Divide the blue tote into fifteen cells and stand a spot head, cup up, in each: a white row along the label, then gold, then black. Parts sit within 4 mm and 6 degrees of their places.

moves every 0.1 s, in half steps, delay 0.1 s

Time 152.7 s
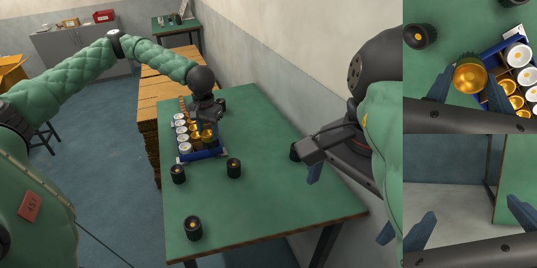C537 R544583303500600500457500590110e502555187 L489629415500600500418500557049e399563504

L464504533e463510515
L478506521e479510508
L490504509
hold
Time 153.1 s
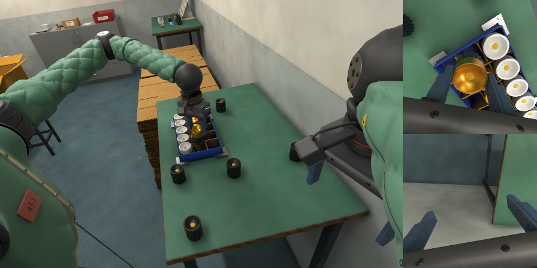C537 R544583303500600500457500590110e502555187 L481630423500600500418500557049e388564508

hold
hold
L496514500
L497532501
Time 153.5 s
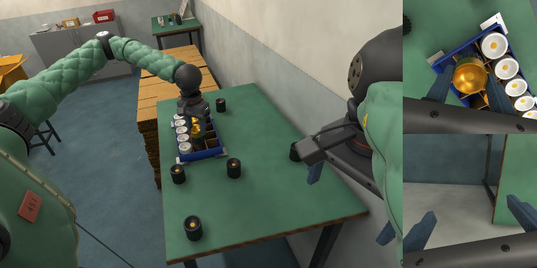C537 R544583303500600500457500590110e502555187 L481630424500600500418500557049e387564508

L497544501
L499542502
L497544501
L497546501e509522499
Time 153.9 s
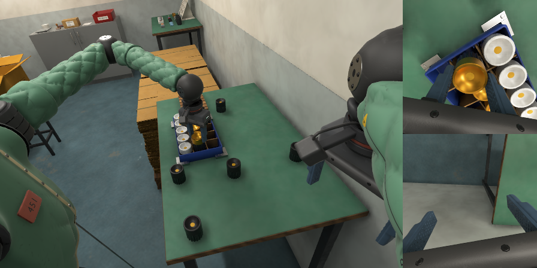C537 R544583303500600500457500590110e502555187 L481640424500600500418500557049e388568508

L496538498e509518499
L496526500e510514498
L497510501
hold
